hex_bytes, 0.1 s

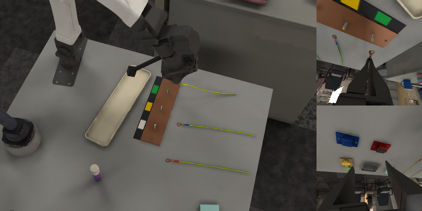R -78 914 102, 39 92 6, -19 1 98, 75. L 74 965 621, 48 87 -5, 7 2 100, 3. Camera 1035, 2 87 49, 100 -2 0

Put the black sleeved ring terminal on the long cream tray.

8008008008008008000008088037FE7FE809801FFF
